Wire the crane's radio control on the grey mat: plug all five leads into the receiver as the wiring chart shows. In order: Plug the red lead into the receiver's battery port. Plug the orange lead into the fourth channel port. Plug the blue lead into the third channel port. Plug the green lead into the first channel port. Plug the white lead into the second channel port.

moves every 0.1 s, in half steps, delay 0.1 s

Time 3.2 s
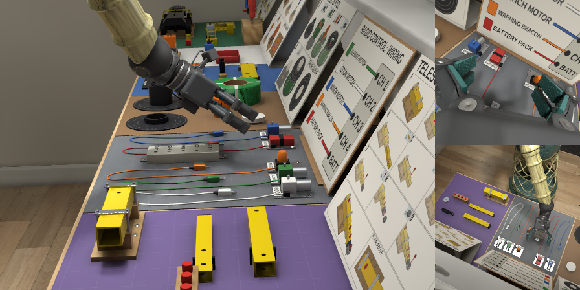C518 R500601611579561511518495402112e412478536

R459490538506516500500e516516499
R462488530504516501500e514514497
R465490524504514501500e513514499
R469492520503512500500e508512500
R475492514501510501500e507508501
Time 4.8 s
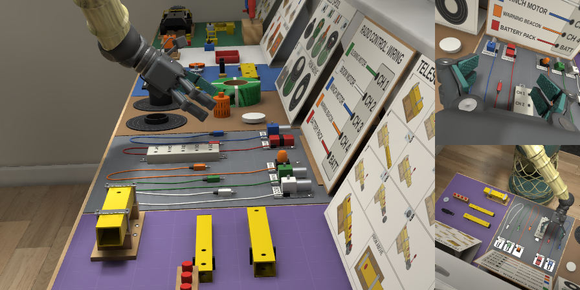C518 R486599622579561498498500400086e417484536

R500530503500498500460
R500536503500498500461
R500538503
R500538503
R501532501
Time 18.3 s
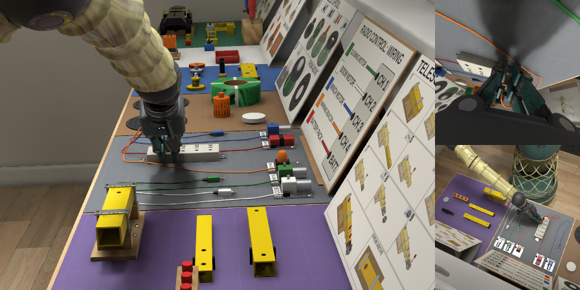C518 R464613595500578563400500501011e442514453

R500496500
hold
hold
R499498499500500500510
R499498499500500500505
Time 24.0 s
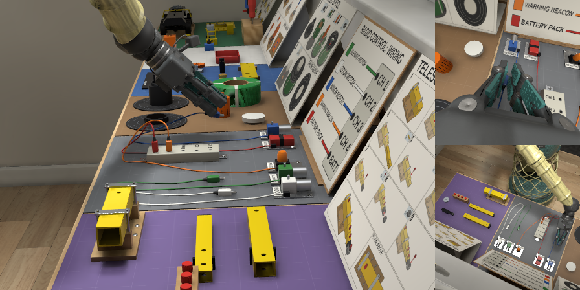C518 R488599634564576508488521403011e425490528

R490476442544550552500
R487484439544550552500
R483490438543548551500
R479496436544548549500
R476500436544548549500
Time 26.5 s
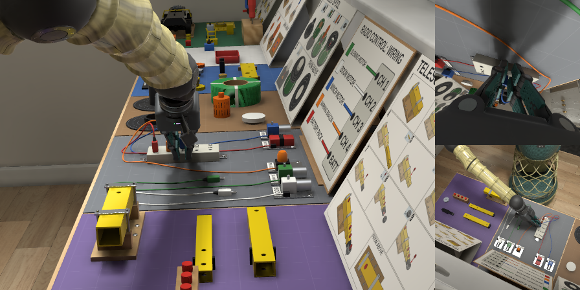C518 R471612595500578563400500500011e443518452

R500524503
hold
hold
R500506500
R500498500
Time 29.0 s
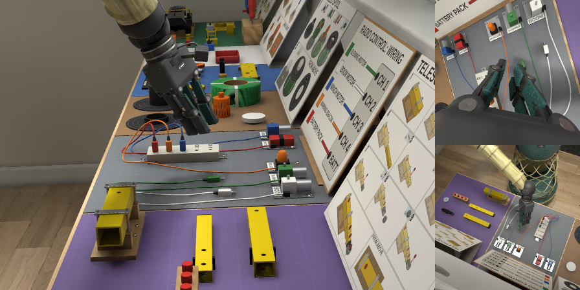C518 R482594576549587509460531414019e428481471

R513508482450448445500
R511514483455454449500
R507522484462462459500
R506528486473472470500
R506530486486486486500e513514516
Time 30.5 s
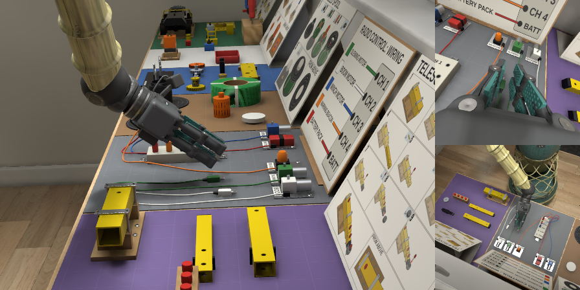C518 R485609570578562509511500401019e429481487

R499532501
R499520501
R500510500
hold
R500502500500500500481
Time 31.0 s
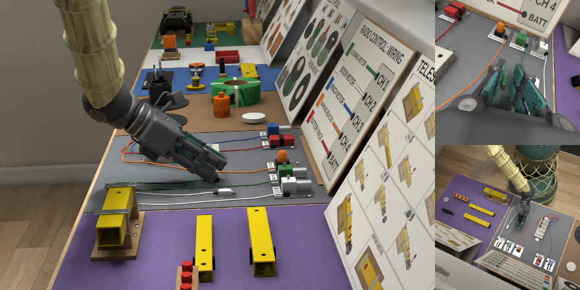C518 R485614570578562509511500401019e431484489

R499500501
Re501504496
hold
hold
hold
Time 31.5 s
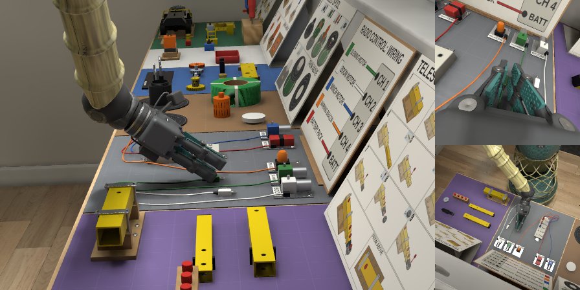C518 R485614570578562509511501401011e431485488

R500482500
R501464501501502501500
R503448503511514514500
R506442506524528527500
R509450506533536538500e490488439
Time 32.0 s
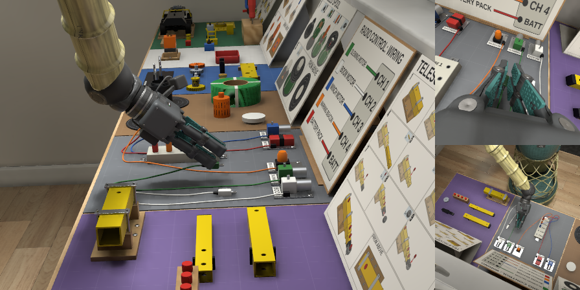C518 R485606570574566507504507400011e428481486

R507458507538540544500e501506434
R507466510541544544500e510520433
R509470514541546547500
R506476520544548549500
R501482524545548551500
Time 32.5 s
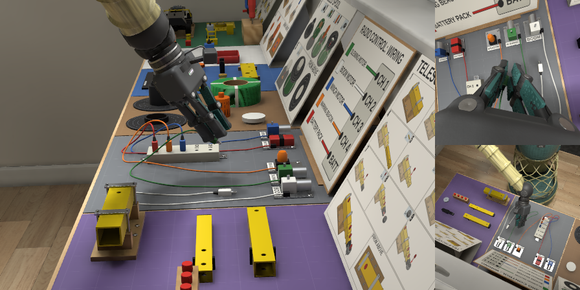C518 R487595574542590513450534420011e430485467

R500490528545548548500
R499498533545548548500
R496506538545548551500
R494514540545548551500
R493524541547550549500
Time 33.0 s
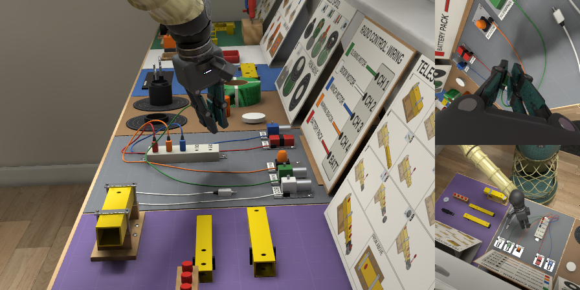C518 R486595583511591539409524467011e438502456

R492532542544548547500
R490542544535536538500
R493550541526526525500
R496546530514514514500
R497534517
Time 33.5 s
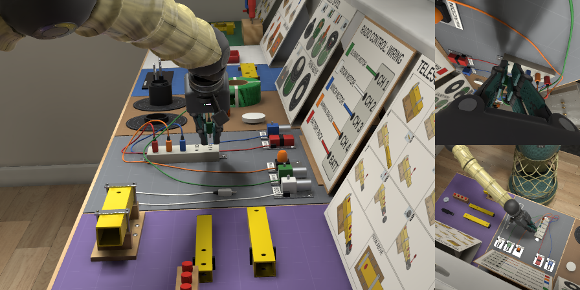C518 R485606594500579561400500500011e444518453

R499518507
R499506504
hold
hold
hold
R500506500
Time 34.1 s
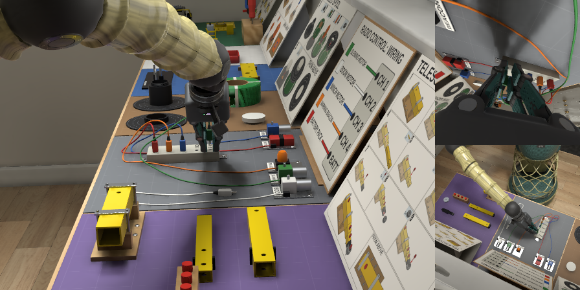C518 R485608595500579562400500500011e445519454

R499510501e501498507
R499514501
R500516500
R500518500
R500520500
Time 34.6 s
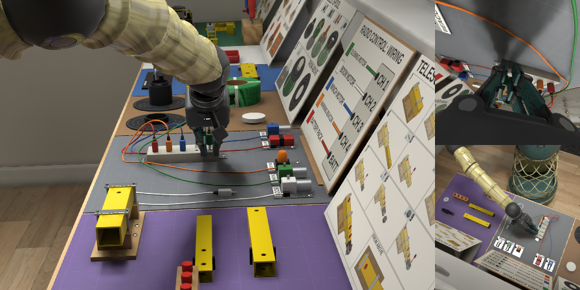C518 R485611595500578562400500501011e445520455

R497522500
R500524500
R500522500
hold
hold
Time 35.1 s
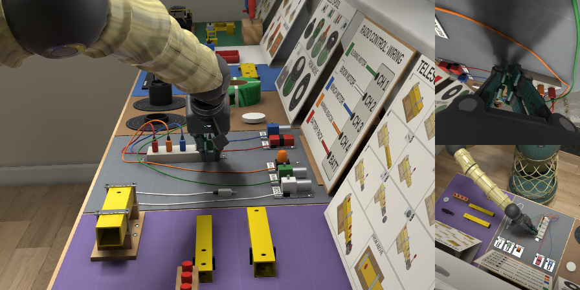C518 R485613595500578563400500500011e446522455

R497504500
R497498500
R499496499
hold
hold
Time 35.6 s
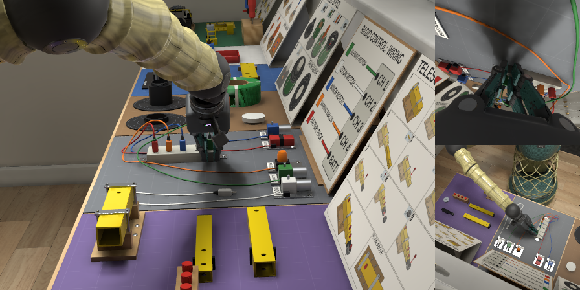C518 R485613595500579562400500500011e445521455

R500498500
hold
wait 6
R500500500500500500510
R500500500500500500505
hold
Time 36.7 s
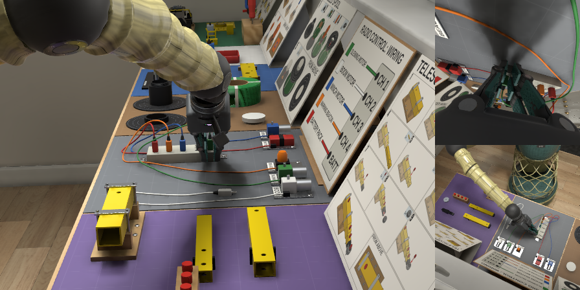C518 R485613595500579562400500500021e446522455

hold
hold
hold
hold
hold
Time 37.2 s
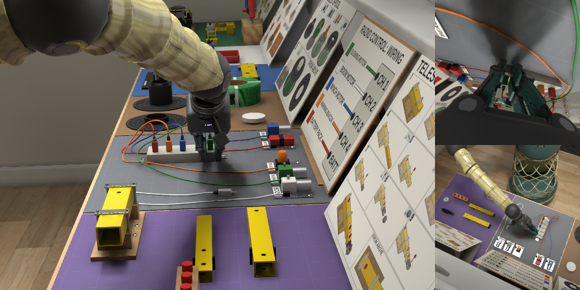C518 R485613595500579562400500500016e446522455

R499496499
R499482487
R500468472497498497500
R504454450484486484500
R508450441470472473500
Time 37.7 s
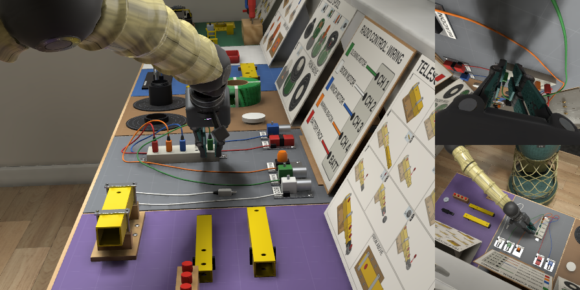C518 R485607589501581558400504496016e443517451

R511450443457462461500
R513460448448454454500e469406540
R513466450445452451500e466406551
R513470453445452451503e465410552
R510476453443452449500
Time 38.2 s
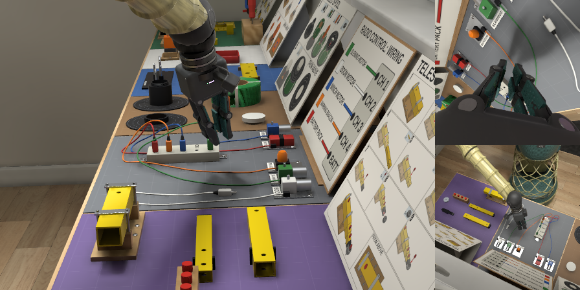C518 R489597574522595523420531449019e434495458

R508482455443452449500
R504488456443450449500
R501494456443450449500
R500504458445452451500
R498512462448456454500
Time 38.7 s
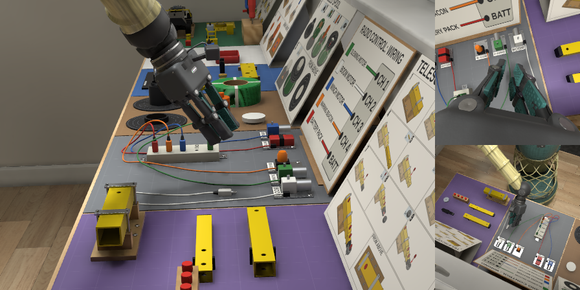C518 R490594561561579497468520407019e424476472

R498520462457464461500
R497528463467472470500
R500530469482484482500e507508513
R500524480493494493500e511514497
R500514489
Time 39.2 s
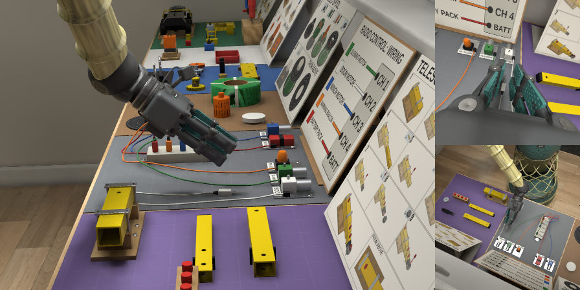C518 R490601553578562495492501400019e423475479

R500504497499500499500
hold
hold
R499512501500498500500
R499526501
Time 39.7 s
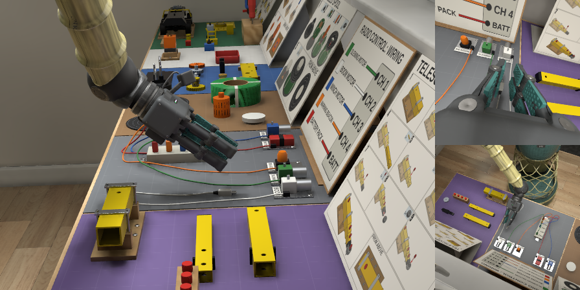C518 R490602552579561494493500400019e424475479

R499538501500498500500
R499540501
R500536500
R500530500
R500520500
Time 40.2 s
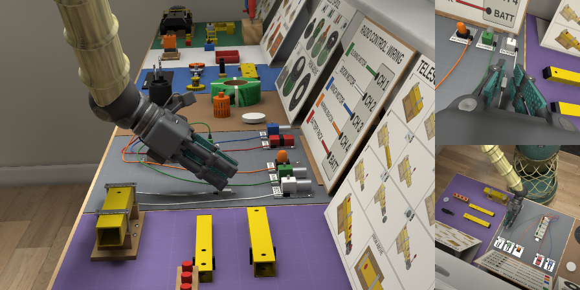C518 R490612552579562495494500400019e429482483

R499510501
R499504501
R499502501500500500481
R500500500
hold
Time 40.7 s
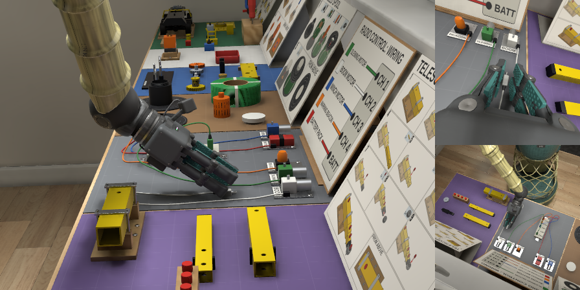C518 R490614553579561495494500400011e430483483

hold
hold
hold
R499482501e494492489
R499462504501502501500
R497442511511510511500
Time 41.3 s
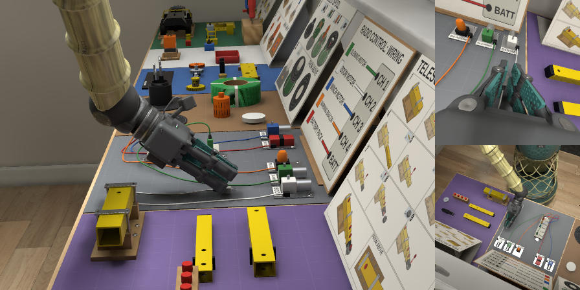C518 R490610553578562495493501400011e428481481

R497432520523520523500
R499440524534530534500
R497454528540538539500e496502442
R496466533545542542500
R493474538548544545500
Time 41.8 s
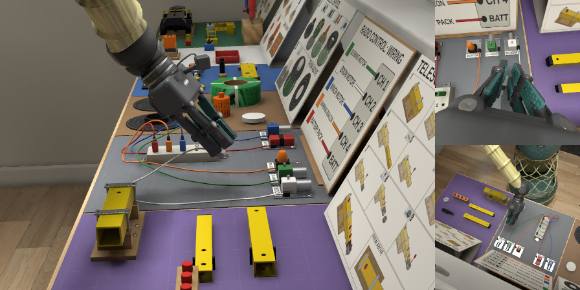C518 R489596560555583498460524411011e425478468

R490482544550544546500
R487488547550544546500
R485498550550544546500
R482504552550544546500
R480512554550546546500
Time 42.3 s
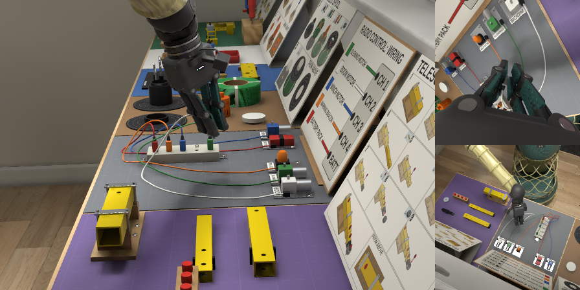C518 R485593573520595524418529451011e432492456

R478518557551546545500
R476526561551546545500
R475532562548542542500
R479544561537532534500
R482550555524520521500
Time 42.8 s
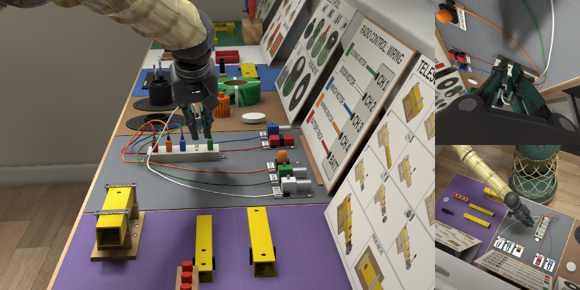C518 R479601589501582557400504496011e440510450

R489544540513510510500
R493534521e511514520
R497518508e504504513
Re501502504
hold
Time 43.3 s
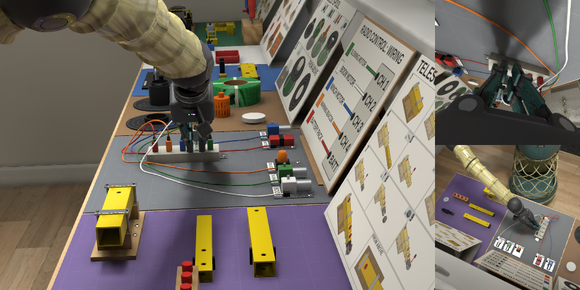C518 R478608595500579562400500500011e443515454

hold
R499506501
R499512501
R500516500
R500516500
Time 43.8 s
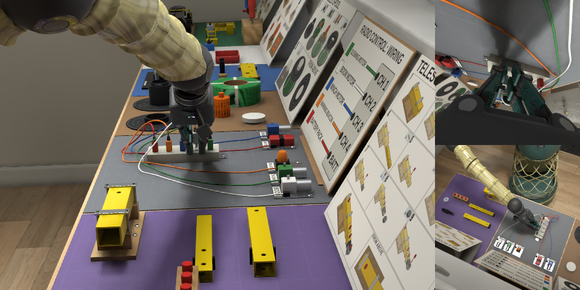C518 R478610595500579562400500500011e443516455

R500518500
R500520500
R500522500
R499524501
hold
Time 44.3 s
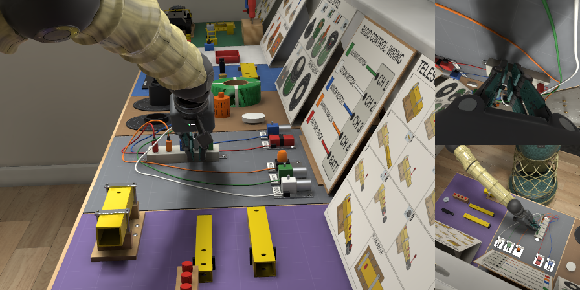C518 R478612595501578563400500500011e444518454

hold
R500514500
hold
hold
R500506500
R500498500
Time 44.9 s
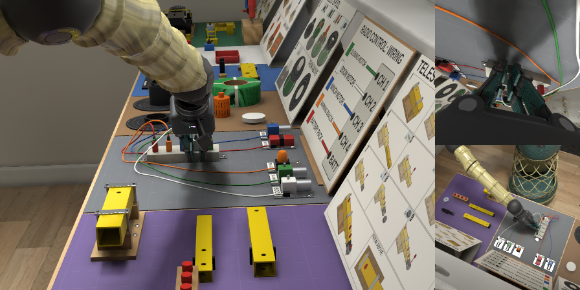C518 R478613595500578563400500500011e444518454

R499496499
hold
hold
R500498500
hold
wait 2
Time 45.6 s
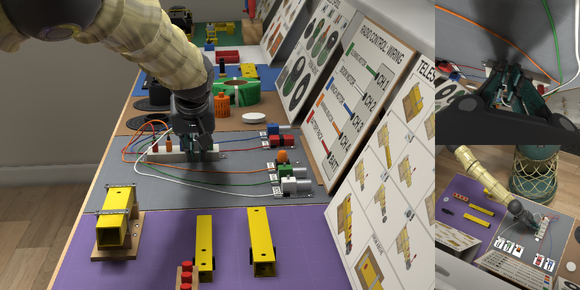C518 R478613595500579562400500500011e444517455

R500500500
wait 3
R500500500500500500510
R500500500500500500505
hold
hold
R499496499
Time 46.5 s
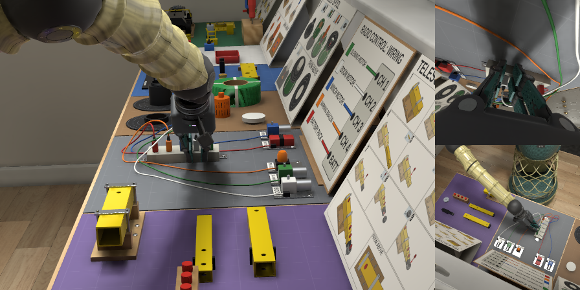C518 R478613595500579562400500500016e444518455

R497486492
R499472482
R500454472
R498438465
R498426465
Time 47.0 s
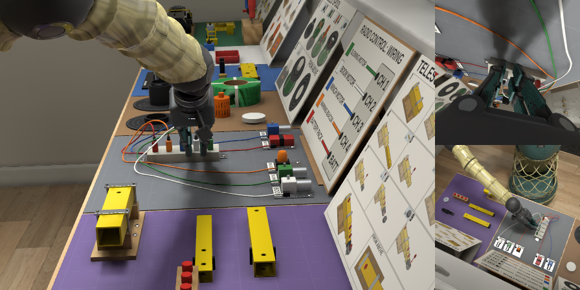C518 R478605590500579562400500500016e441514447

R498420467500500500540
R498416473500500500540e474470463
R499416479499500501540e476470473
R499426484499500501540e480476480
R499440490500500500540e484482484
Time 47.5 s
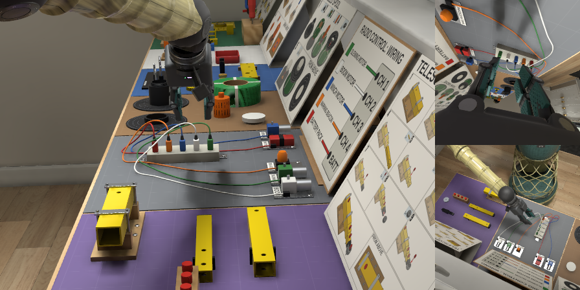C518 R478583582501579562400500501063e434507438

R500456494500498500540e490488490
R500472497500498500530
R500488500
hold
hold
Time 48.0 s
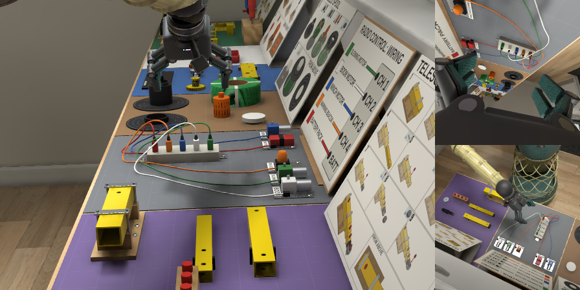C518 R478575581500578562400500500111e433505436

hold
hold
hold
hold
hold
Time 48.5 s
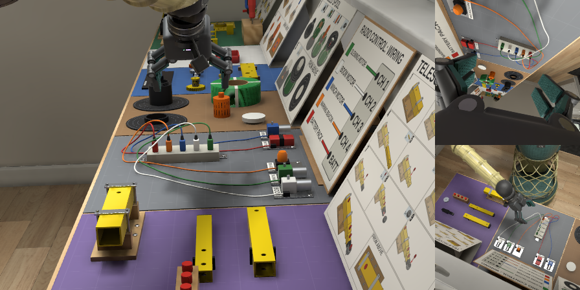C518 R478575581500578562400500500111e433505436

hold
hold
hold
hold
hold
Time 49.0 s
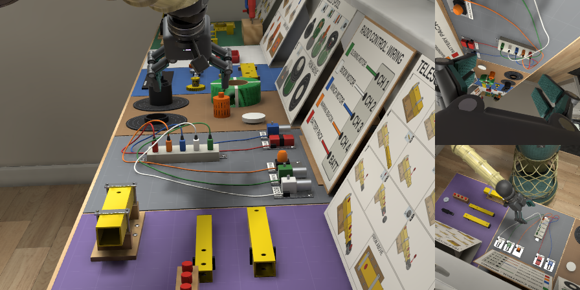C518 R478575581500578562400500500111e433505436

done
